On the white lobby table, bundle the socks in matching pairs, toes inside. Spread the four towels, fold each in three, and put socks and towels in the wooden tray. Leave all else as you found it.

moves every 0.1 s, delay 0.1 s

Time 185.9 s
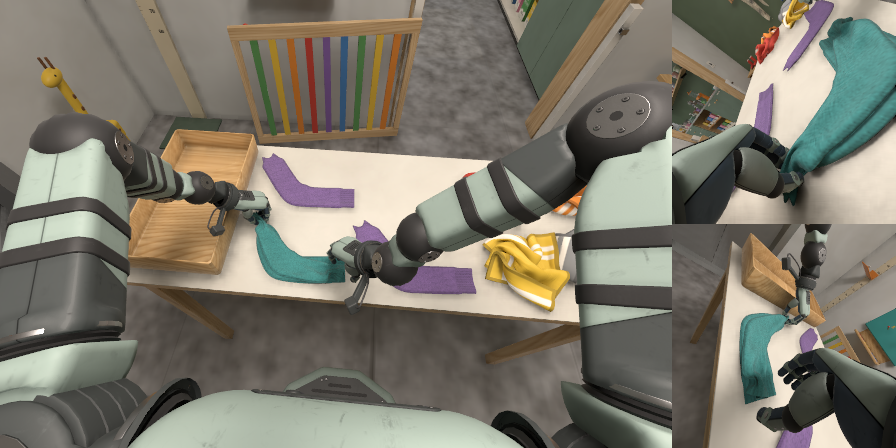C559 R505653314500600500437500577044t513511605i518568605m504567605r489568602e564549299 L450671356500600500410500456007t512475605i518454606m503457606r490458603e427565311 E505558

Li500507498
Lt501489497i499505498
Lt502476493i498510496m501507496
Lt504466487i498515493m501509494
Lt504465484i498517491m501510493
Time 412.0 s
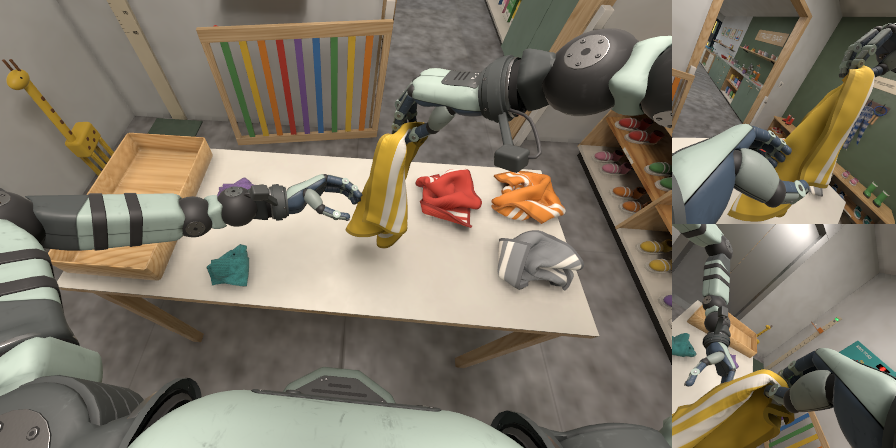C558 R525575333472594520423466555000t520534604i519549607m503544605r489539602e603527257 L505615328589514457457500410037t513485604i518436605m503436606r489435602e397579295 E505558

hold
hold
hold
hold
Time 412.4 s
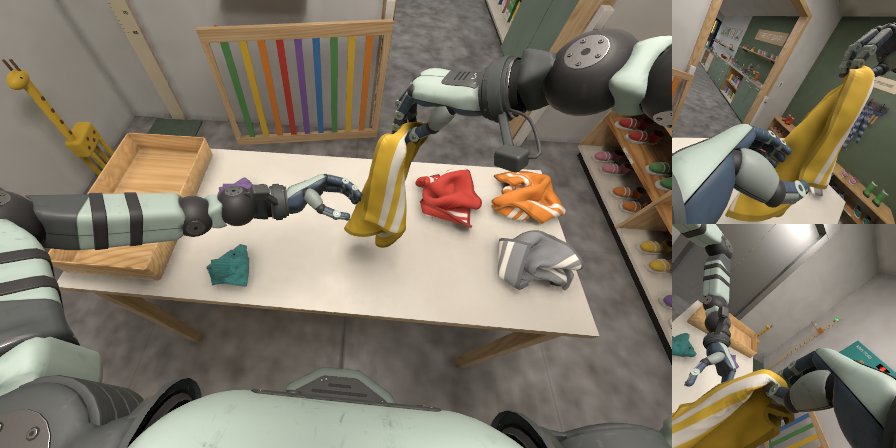C558 R525575333472594520424466555000t520534604i519549607m503544605r489539602e603527257 L505615328589514457457500410037t513485604i518436605m503436606r489435602e397579295 E505558

hold
hold
hold
hold
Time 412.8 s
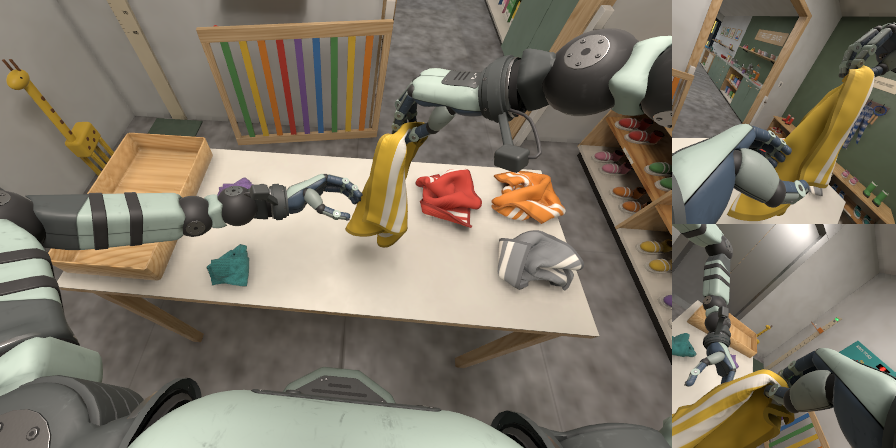C558 R525575333472594520424466555000t520534604i519550607m503544605r489539602e603527257 L505615328589514457457500410037t513485604i518436605m503436606r489435602e397579295 E505558

hold
hold
hold
hold
hold
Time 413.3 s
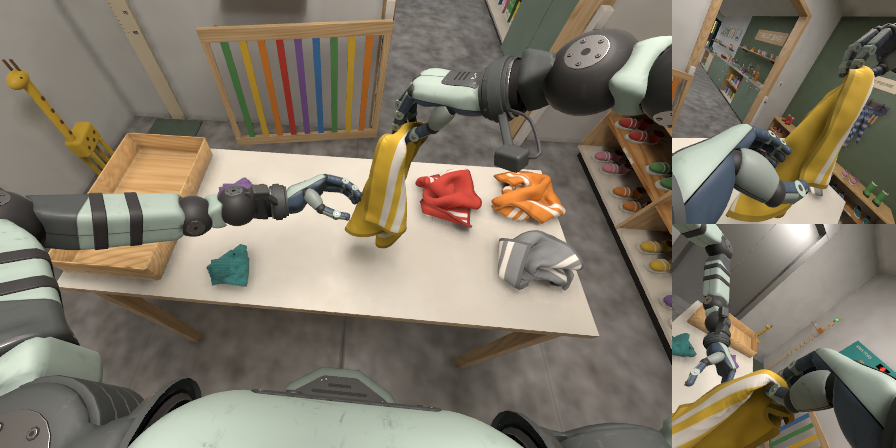C558 R525575333472594520424466555000t520534604i519549607m503544605r489539602e603527257 L505615328589514457457500410037t513485604i518436605m503436606r489435602e397579295 E505558

hold
hold
hold
L505500495t500499500i500501500m500502500r500501500
L510501492t500496500i500504500m500504500r500505500
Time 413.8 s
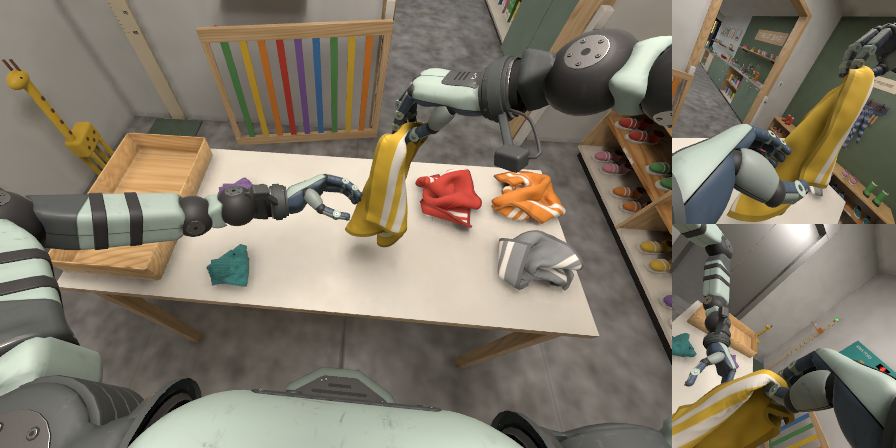C558 R525575333472594520424466555000t520534604i519549607m503544605r489539602e603527257 L505615328589514457457500410037t513485604i518436605m503436606r489435602e397579295 E505558

L513502490t500493499m500502499r500507500
L512502490t500499500i500501500m500501500r500501500
L511501492i500501500m500501500r500501500
L511501494t501492499i500506499m500504500r500503500
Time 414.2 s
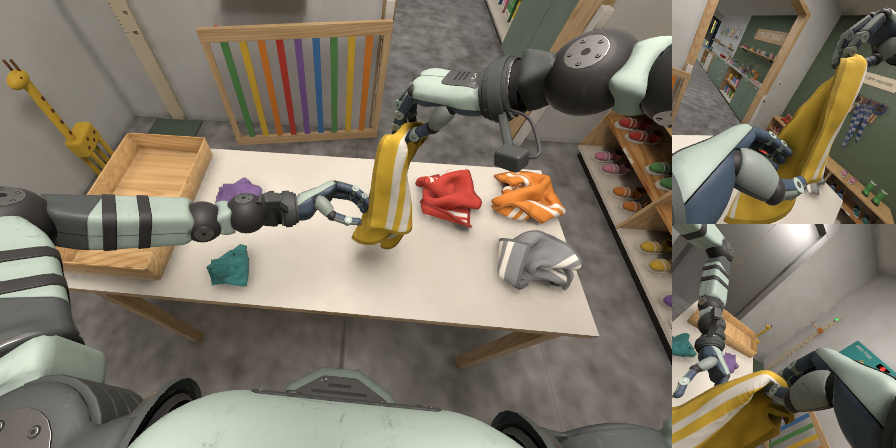C558 R525575333472594520424466555000t520534604i519550607m503544605r489539602e603527257 L511616324589514457457500410031t513482604i518439605m503439605r489439602e399580297 E505558

L511501495t500500501i500501500m500501500r500501500
L511501495t500496500i500502500m500502500r500502500
L510501494t499503500i500498500m500499500r500498500
L509501494t500502500
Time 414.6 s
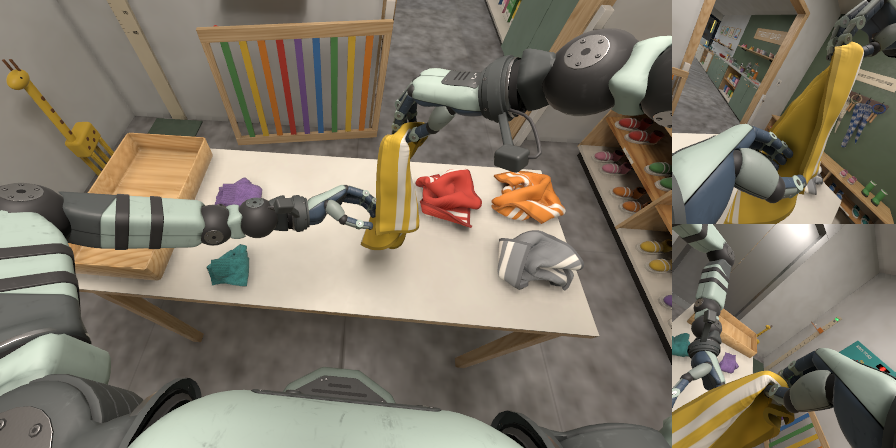C558 R525575333472594520424466555000t520534604i519549607m503544605r489539602e603527257 L515616323589514457457500410025t513479604i518442605m503441605r489441602e402581299 E505558

L506500496
hold
hold
hold
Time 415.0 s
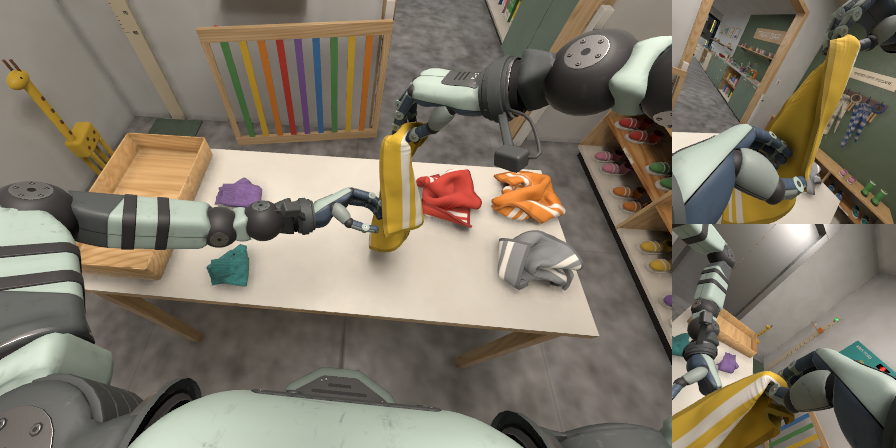C558 R525575333472594520424466555000t520534604i519550607m503544605r489539602e603527257 L517616322589514457457500410028t513481604i518441605m503440605r489440602e404582300 E505558

hold
hold
L499500500
hold
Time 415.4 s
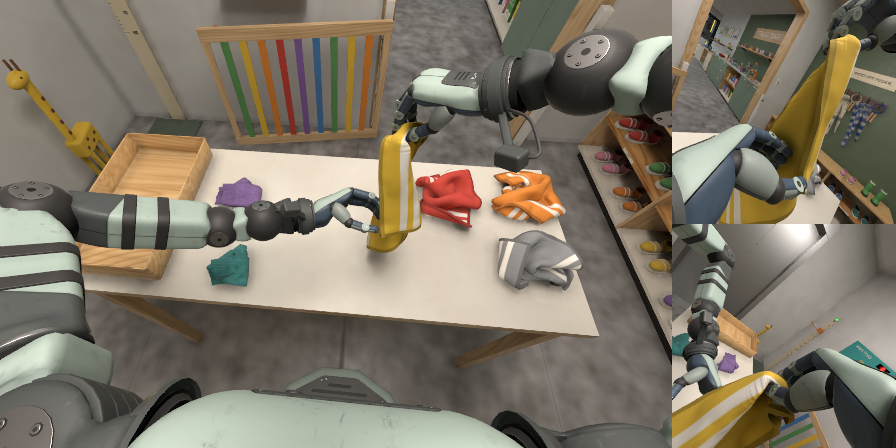C558 R525575333472594520424466555000t520534604i519550607m503544605r489539602e603527257 L517616322589514457457500410028t513481604i518441605m503440605r489440602e404582300 E505558

hold
hold
hold
hold
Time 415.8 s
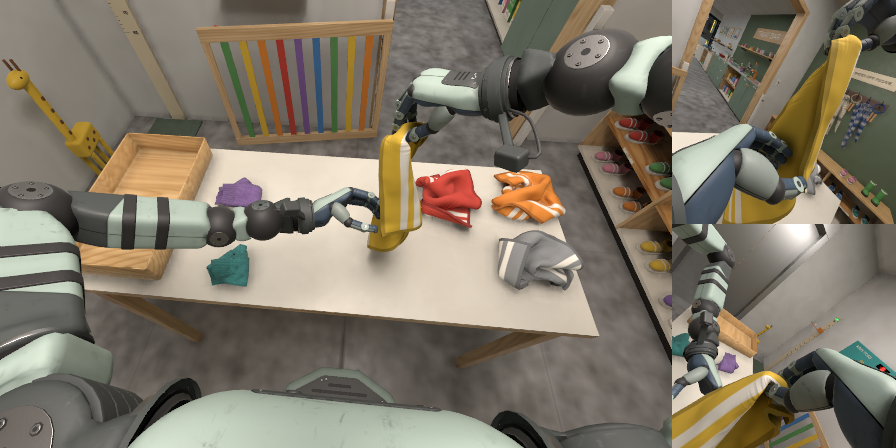C558 R525575333472594520424466555000t520534604i519550607m503544605r489539602e603527257 L517617322589514457457500410028t513481604i518441605m503440605r489440602e404582300 E505558

hold
hold
hold
hold
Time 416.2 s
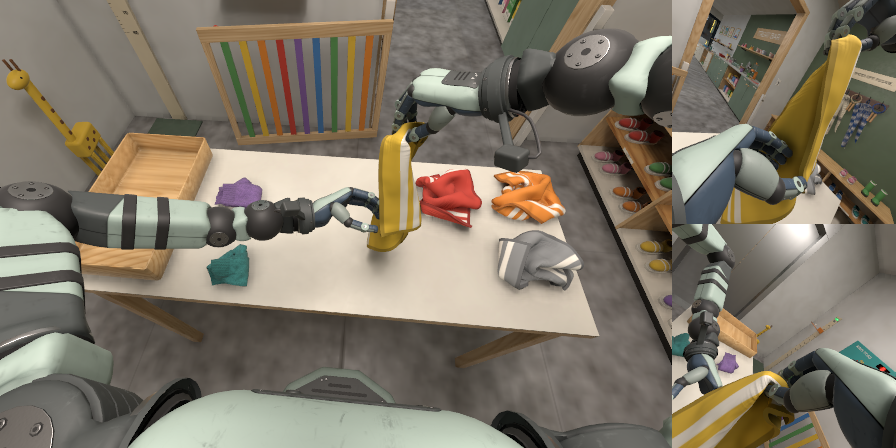C558 R525575333472594520424466555000t520534604i519550607m503544605r489539602e603527257 L517617322589514457457500410028t513481604i518441605m503440605r489440602e404582300 E505558

hold
hold
hold
hold
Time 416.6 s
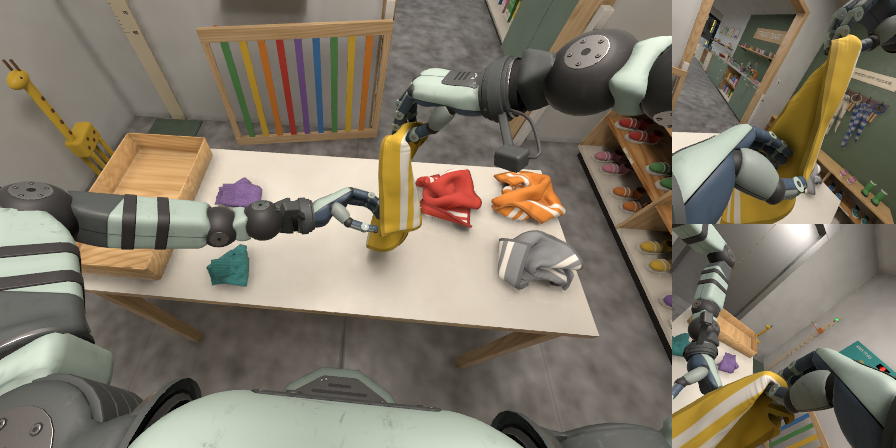C558 R525575333472594520424466555000t520534604i519550607m503544605r489539602e603527257 L517617322589514457457500410028t513481604i518441605m503440605r489440602e404582300 E505558

hold
hold
hold
hold
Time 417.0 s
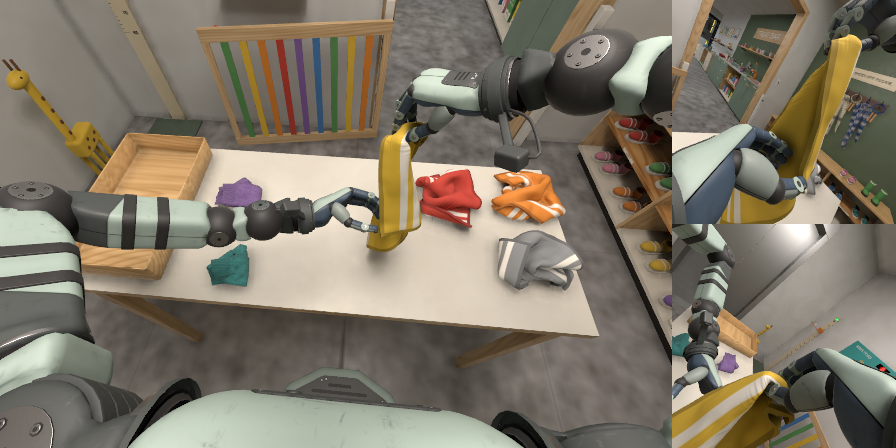C558 R525575333472594520424466555000t520534604i519550607m503544605r489539602e603527257 L517617322589514457457500410028t513481604i518441605m503440605r489440602e404582300 E505558

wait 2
L498499495e497504497
L496499491
L494500490
L494499490
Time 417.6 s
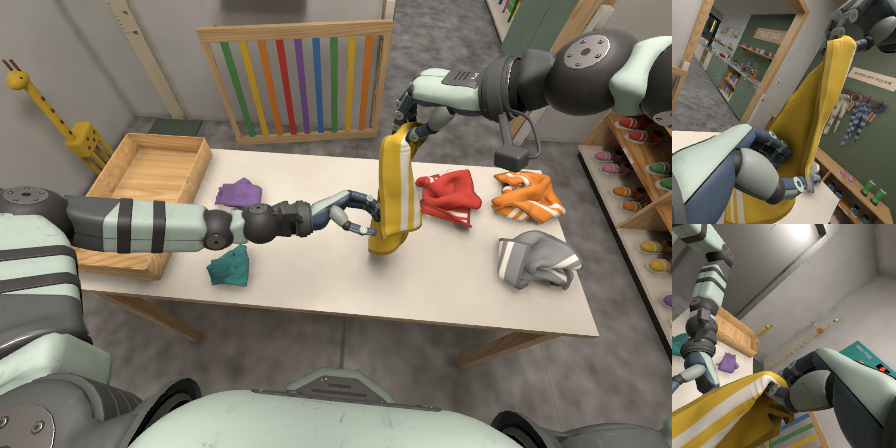C559 R525575333472594520424466555000t520534604i519550607m503544605r489539602e603527257 L516617320589514457457500410028t513481604i518441605m503440605r489440602e402583299 E505558

L496499494
hold
hold
hold
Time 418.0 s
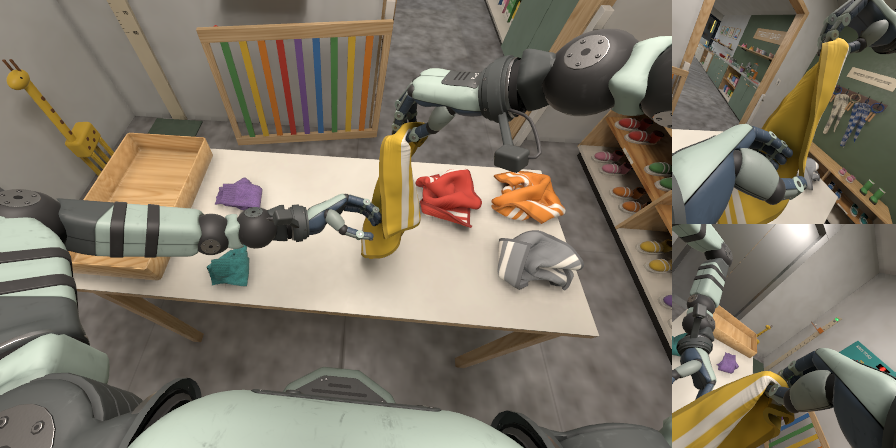C558 R525575333472594520424466555000t520534604i519550607m503544605r489539602e603527257 L515616318589514457457500410028t513481604i518441605m503440605r489440602e400583298 E505558

hold
hold
hold
hold
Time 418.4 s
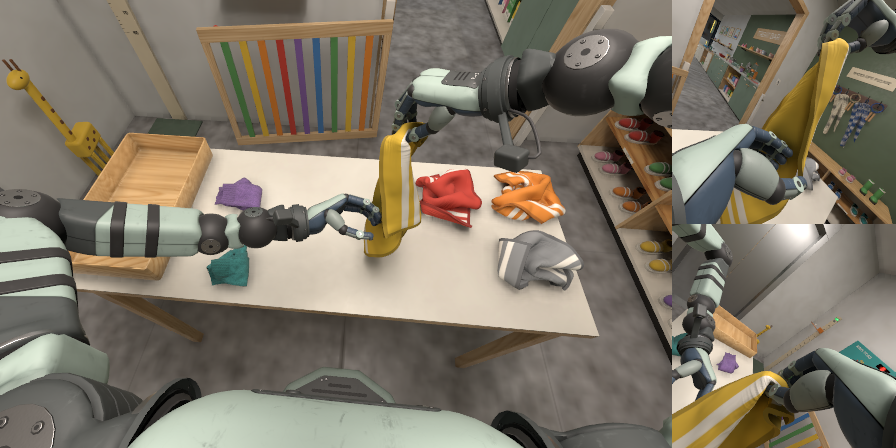C558 R525575333472594520424466555000t520534604i519550607m503544605r489539602e603527257 L515616318589514457457500410028t513481604i518441605m503440605r489440602e400583298 E505558

hold
hold
hold
hold
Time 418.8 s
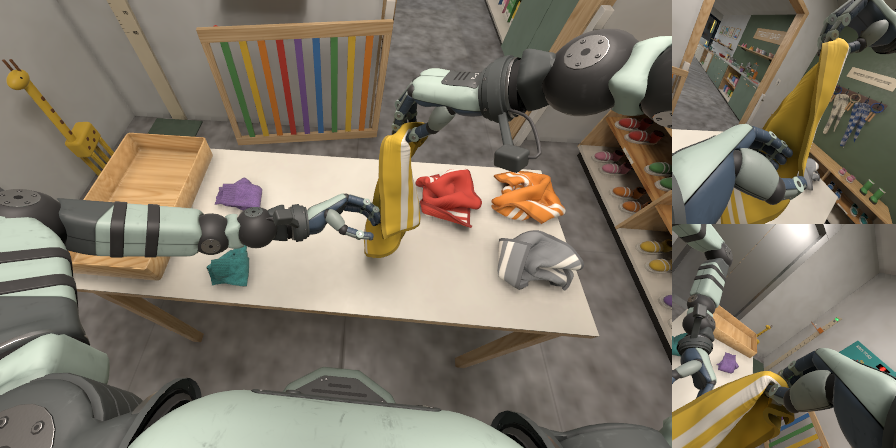C558 R525575333472594520424466555000t520534604i519550607m503544605r489539602e603527257 L515616318589514457457500410028t513481604i518441605m503440605r489440602e400582298 E505558

hold
hold
hold
hold
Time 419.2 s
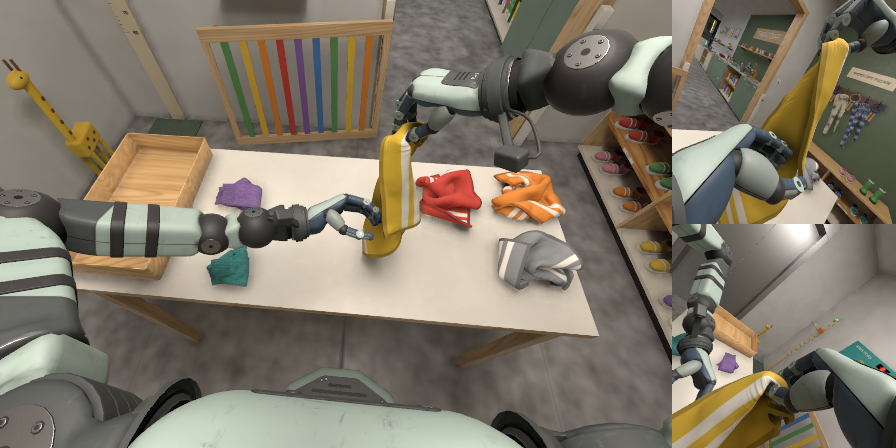C558 R525575333472594520424466555000t520534604i519550607m503544605r489539602e603527257 L515616318589514457457500410028t513481604i518441605m503440605r489440602e400582298 E505558

hold
hold
hold
hold
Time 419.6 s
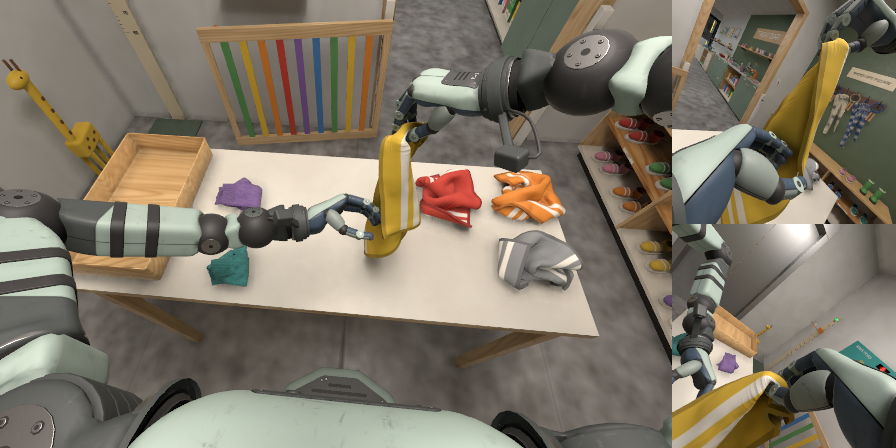C558 R525575333472594520424466555000t520534604i519550607m503544605r489539602e603527257 L515616318589514457457500410028t513481604i518441605m503440605r489440602e400583298 E505558

hold
hold
hold
hold
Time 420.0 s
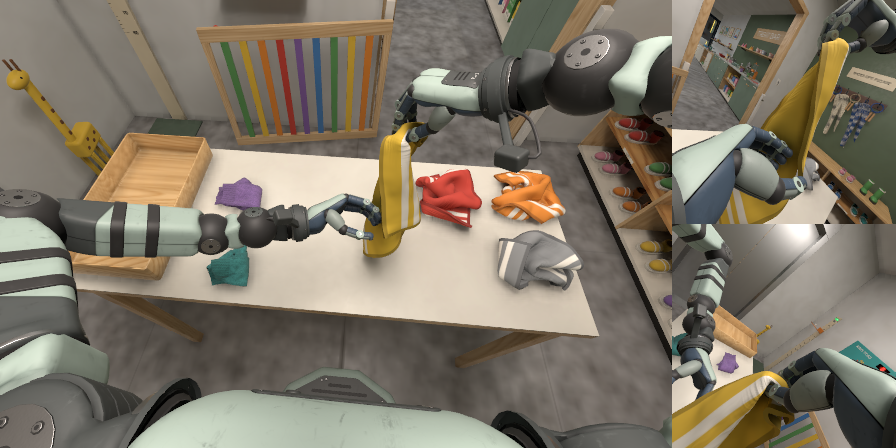C558 R525575333472594520424466555000t520534604i519550607m503544605r489539602e603527257 L515616318589514457457500410028t513481604i518441605m503440605r489440602e400583298 E505558

hold
hold
hold
hold
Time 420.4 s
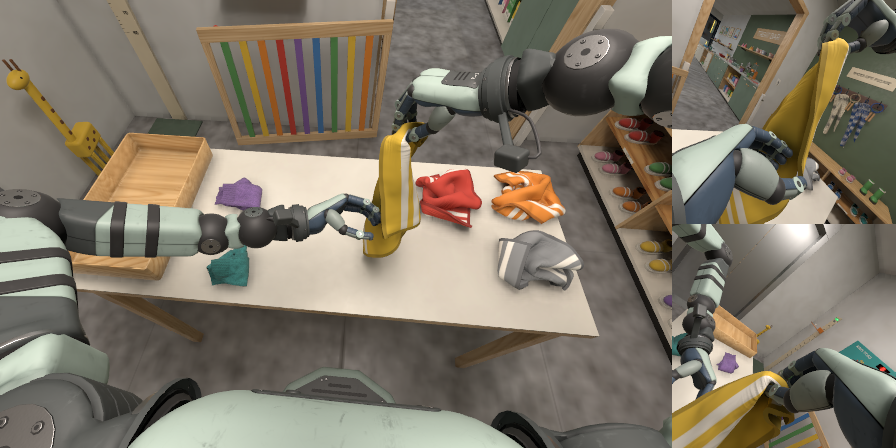C558 R525575333472594520424466555000t520534604i519550607m503544605r489539602e603527257 L515616318589514457457500410028t513481604i518441605m503440605r489440602e400583298 E505558

hold
hold
hold
hold
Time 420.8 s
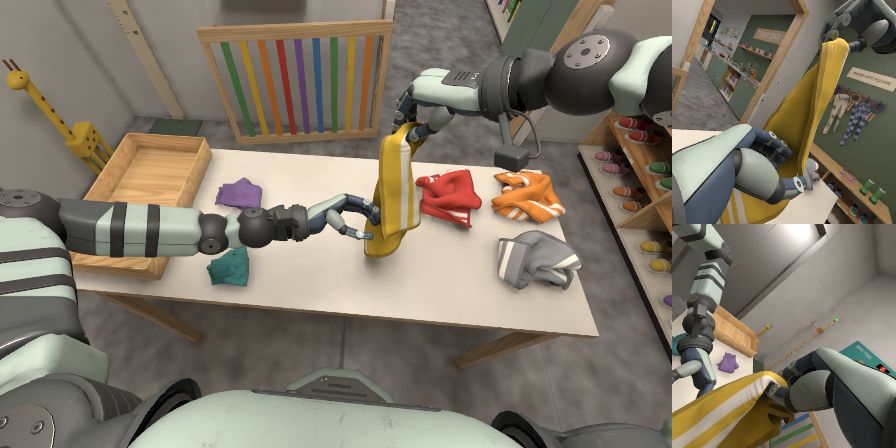C558 R525575333472594520424466555000t520534604i519550607m503544605r489539602e603527257 L515616318589514457457500410028t513481604i518441605m503440605r489440602e400583298 E505558

hold
hold
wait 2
L494499499500492500500t500501500i500498500m500499500r500499500
L488498499500484500500t500502500
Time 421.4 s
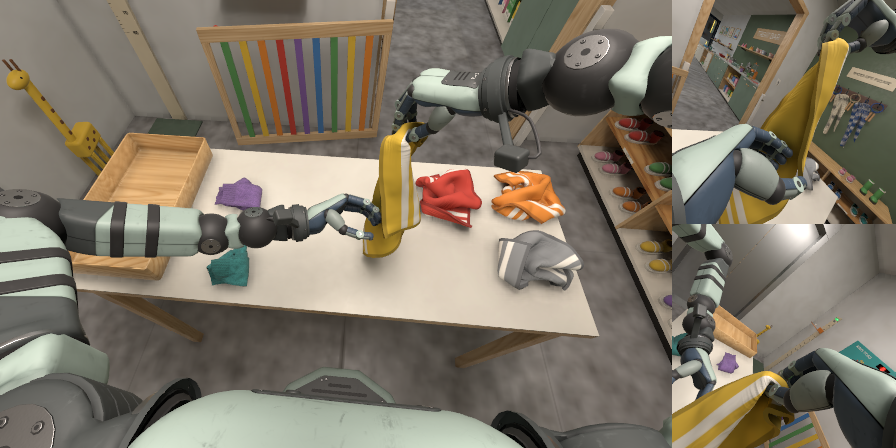C558 R525575333472594520424466555000t520534604i519550607m503544605r489539602e603527257 L515616318589514457457500410028t513481604i518441605m503440605r489440602e400583298 E505558

L486498499500481499500m500499500r500499500
L486498499500481499500m500499500
L487498500500481500500
L487498501500481500500
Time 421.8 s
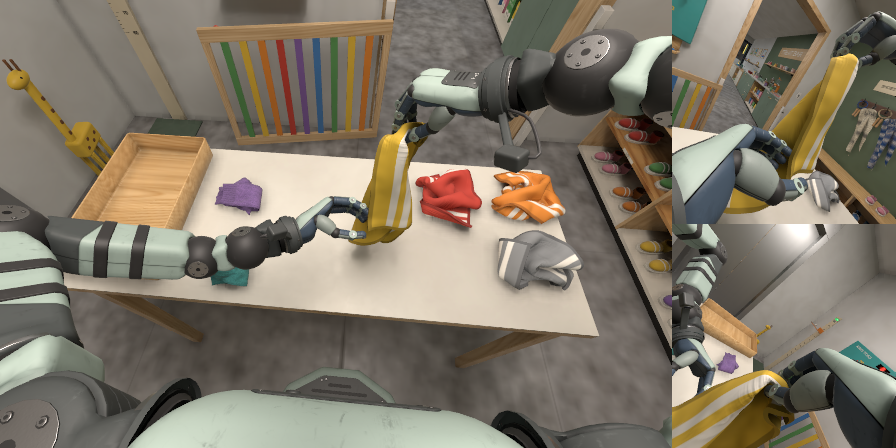C558 R525575333472594520423466555000t520534604i519550607m503544605r489539602e603527257 L510616320597514481481500402031t513483604i518439605m503439605r489439602e396586293 E505558

L487498500500482500500
L488498499500483500500
L493499499500489499500
hold
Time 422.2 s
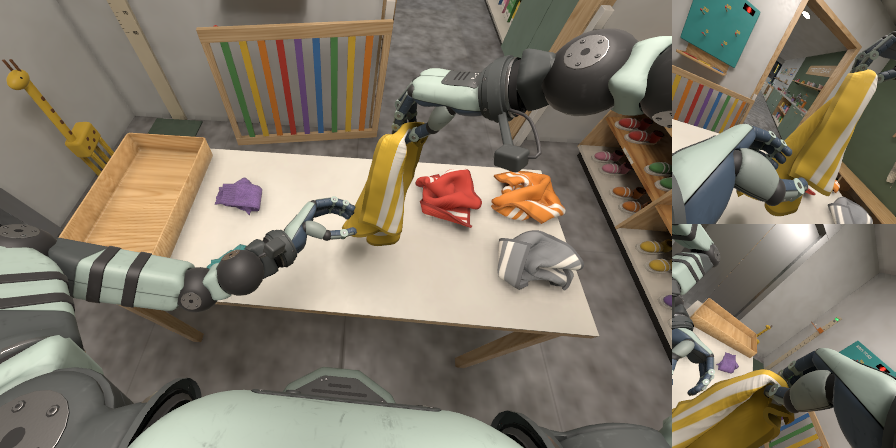C558 R525575333472594520424466555000t520534604i519550607m503544605r489539602e603527257 L504615321599515507507500400032t513483604i518439605m503438605r489438602e395593290 E505558

L500500500500499500500
hold
hold
L500499498
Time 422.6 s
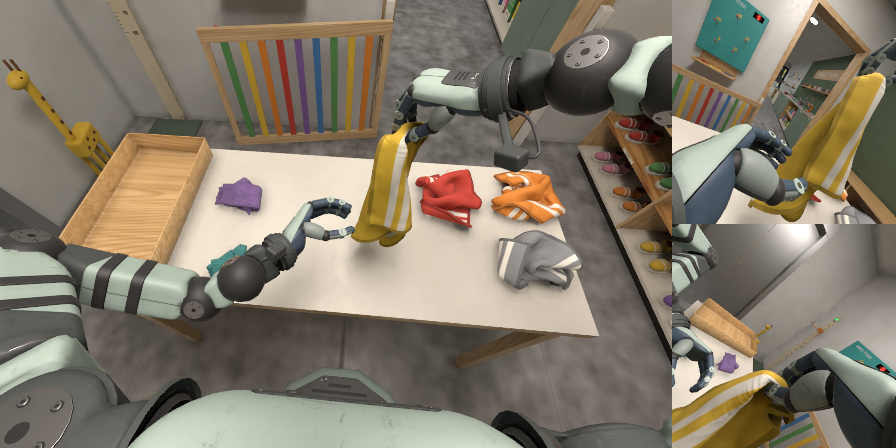C558 R525575333472594520424466555000t520534604i519550607m503544605r489539602e603527257 L504615321598514511511500401032t513483604i518439605m503438605r489438602e396594290 E505558

hold
hold
hold
hold
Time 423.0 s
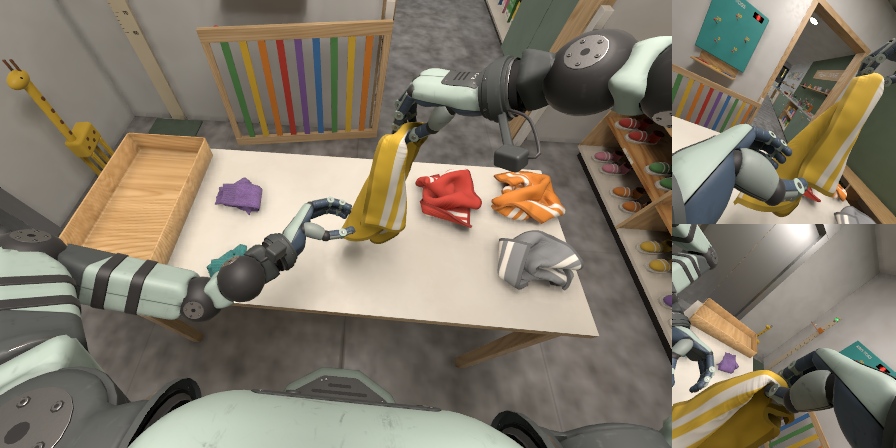C558 R525575333472594520423466555000t520534604i519550607m503544605r489539602e603527257 L504615321598514511511500401032t513483604i518439605m503438605r489438602e396594290 E505558

hold
hold
hold
hold
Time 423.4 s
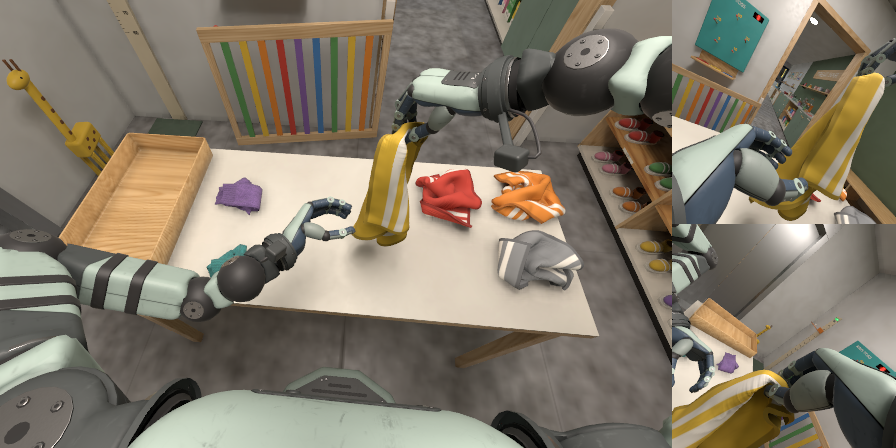C558 R525575333472594520424466555000t520534604i519549607m503544605r489539602e603527257 L504615321598514511511500401032t513483604i518439605m503438605r489438602e396594290 E505558

hold
hold
hold
hold
